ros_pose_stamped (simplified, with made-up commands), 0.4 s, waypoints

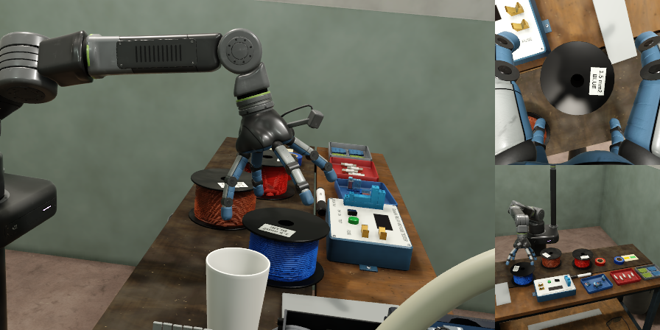R 720 -133 127, 38 -7 -92, -77 -57 -27, 150, tips 0 -100 138, 100 0 138, 0 100 138, -100 0 138. Camera 831 -1053 441, -18 95 -27, 97 21 9
pose: {position: {x: 0.7198, y: -0.1332, z: 0.1268}, orientation: {x: -0.867, y: 0.457, z: -0.186, w: 0.059}}
gripper: {position: 0.1501}
thumb: {thumb_x: 0.0000, thumb_y: -0.0998, thumb_z: 0.1378}
index: {index_x: 0.0999, index_y: 0.0001, index_z: 0.1381}
middle: {middle_x: 0.0000, middle_y: 0.0999, middle_z: 0.1377}
ring: {ring_x: -0.1000, ring_y: 0.0000, ring_z: 0.1379}

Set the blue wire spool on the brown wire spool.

pose: {position: {x: 0.7275, y: -0.1341, z: 0.0598}, orientation: {x: -0.879, y: 0.463, z: -0.110, w: 0.035}}
thumb: {thumb_x: 0.0000, thumb_y: -0.0996, thumb_z: 0.1376}
index: {index_x: 0.0996, index_y: 0.0001, index_z: 0.1383}
middle: {middle_x: 0.0000, middle_y: 0.1002, middle_z: 0.1380}
ring: {ring_x: -0.0997, ring_y: 0.0000, ring_z: 0.1382}
